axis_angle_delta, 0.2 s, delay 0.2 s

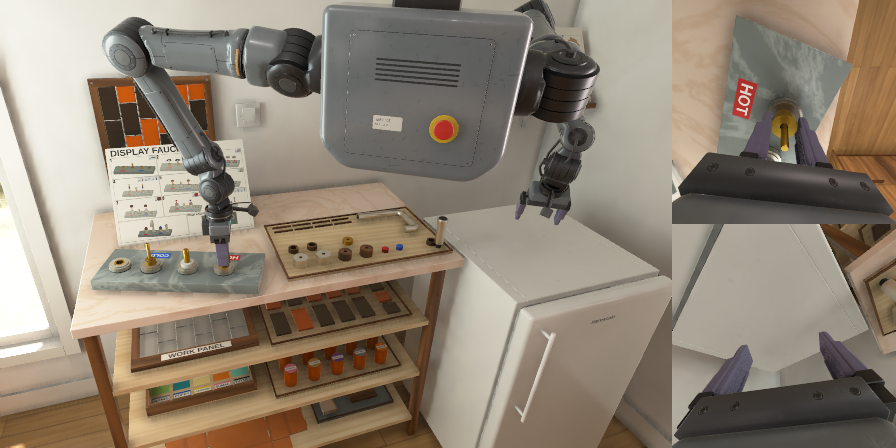R 389 -359 188, 47 0 -88, 0 100 0, 94. L 97 470 76, 0 0 -100, -92 -39 0, 34. Base. Camera -861 -42 766, 86 18 -48, 23 -97 4

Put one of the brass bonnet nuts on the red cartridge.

right position: 0.0 0.0 0.0
left position: 0.1 0.0 -0.1; rotation: 0.00 -0.01 -1.00 15.6; gripper: 4.5
base: 0.0 0.0 0.0
